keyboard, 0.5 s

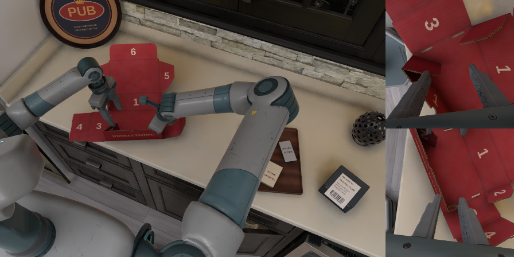R -150 1028 650, -32 89 32, 46 -15 87, 32. L -319 1070 714, 13 99 -5, 26 2 97, 72. Base. Camera 1151, 0 85 52, 100 1 0

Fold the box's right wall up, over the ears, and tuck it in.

R> a40 f42 s2 k9 q24 l8 L> a1
